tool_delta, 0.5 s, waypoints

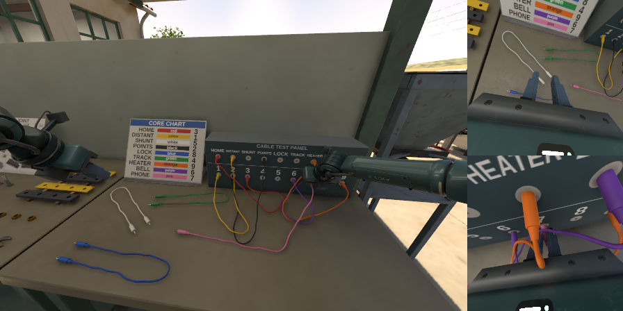R 311 381 547, 10 75 65, 99 -2 -14, 11. L -358 232 370, 9 79 60, 99 -1 -13, 26. Base. Camera 465, 0 43 90, 100 0 0

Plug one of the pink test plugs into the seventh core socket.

R500500500500500500521 L501500502500500500500 B500500500
